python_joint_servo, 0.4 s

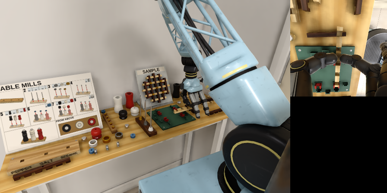R joints -14 44 -46 112 41 42 122, 615 -240 65, -4 -6 -100, -100 -3 4, 4, tips 0 -15 158, 30 104 172, 0 12 160, -30 105 171. Torso joints 524. Base. Camera -74 313 547, 83 -34 -44, -38 -93 -1
arm.servo_j([-0.241, 0.771, -0.808, 1.959, 0.712, 0.736, 2.130])
arm.gripper.move(0.004)
arm.move_thumb(0.000, -0.015, 0.158)
arm.move_index(0.030, 0.104, 0.172)
arm.move_middle(0.000, 0.012, 0.160)
arm.move_ring(-0.030, 0.105, 0.171)
torso.move(0.524)
base.move(0.000, 0.000, 0.000)

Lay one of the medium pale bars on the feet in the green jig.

arm.servo_j([-0.378, 0.745, -0.800, 2.031, 0.720, 0.695, 2.210])
arm.gripper.move(0.000)
arm.move_thumb(0.000, -0.005, 0.153)
arm.move_index(0.030, 0.098, 0.175)
arm.move_middle(0.000, -0.003, 0.151)
arm.move_ring(-0.030, 0.098, 0.175)
